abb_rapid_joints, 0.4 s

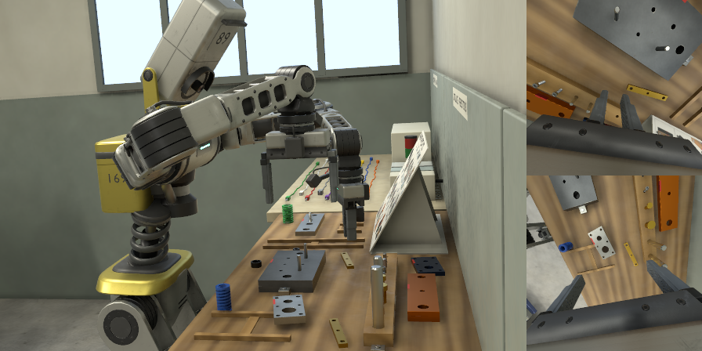R joints 116 60 -93 115 -70 102 -32, 370 -249 245, 0 0 -100, 100 -3 0, 110. L joints 96 20 -99 95 -85 83 -88, 430 38 97, -1 1 -100, -30 95 1, 24. Torso joints 413. Base. Camera 564 -1435 485, -21 96 -16, 98 21 -7
T_ROB_R: MoveAbsJ [116.2,60.5,-93.4,115.0,-70.2,102.0,-32.4], vmax, fine, tool0;
T_ROB_R: g_MoveTo 110.0;
T_ROB_L: MoveAbsJ [95.6,20.2,-98.9,95.3,-85.1,83.1,-88.1], vmax, fine, tool0;
T_ROB_L: g_MoveTo 23.5;
Set_torso [412.8];
Set_base [0.0,0.0,0.0];

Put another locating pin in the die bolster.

T_ROB_R: MoveAbsJ [116.2,60.5,-93.4,115.0,-70.1,102.0,-32.4], vmax, fine, tool0;
T_ROB_L: MoveAbsJ [93.3,10.9,-98.6,73.2,-84.8,83.3,-89.8], vmax, fine, tool0;
T_ROB_L: g_MoveTo 24.1;
Set_base [-0.1,0.0,0.0];
